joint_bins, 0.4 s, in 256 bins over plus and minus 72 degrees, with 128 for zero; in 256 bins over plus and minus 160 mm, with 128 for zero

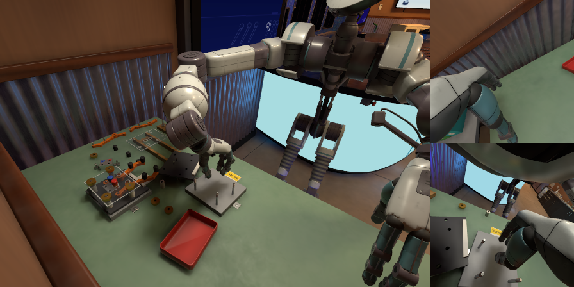R joints 104 40 -88 81 117 -105 -116, 677 -219 94, -3 -2 -100, -94 34 2, 30, tips 22 33 153, 30 83 154, 6 84 154. L joints 84 40 -42 102 46 -93 39, 811 219 241, 1 -1 -100, -100 0 -1, 119, tips 21 14 152, 30 -130 154, 6 -130 154. Torso joints 481. Base. Camera 1167 80 600, -70 -43 -56, -55 84 4

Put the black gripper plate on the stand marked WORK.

126 136 131 132 133 142 150 136 128 117 128 128 140 128 128 139 128 128 128 128 128 128 128 128 255 128 128 128 128 128 128 128 128 128 128 128 128 128
